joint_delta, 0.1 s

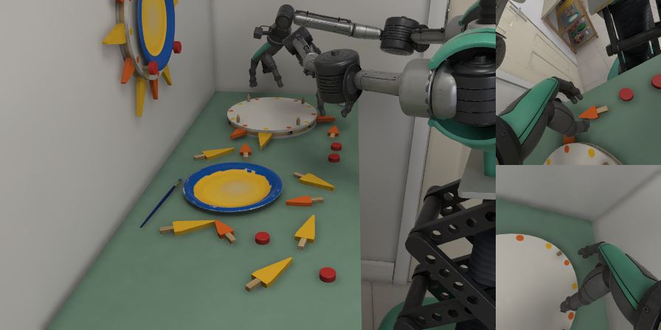R joints 85 31 -59 55 50 -79 36, 706 -276 82, -19 5 -98, 94 -29 -20, 96, tips 16 -12 123, 24 105 124, 7 106 125, -10 40 66, -21 39 60. L joints 93 -13 -84 45 116 -94 -96, 443 -163 69, 1 0 -100, 91 42 1, 42, tips 15 -18 125, 24 -76 125, 6 -75 125, -10 -40 66, -22 -39 60. Torso joints 191. Base. Camera 18 1131 603, 42 -78 -46, -89 -46 -3

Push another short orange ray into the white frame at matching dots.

Rt500500501i500500500m500500500r500500499l500500500 L494499497498496503494501t500500500i500500500l501500499 B500500500
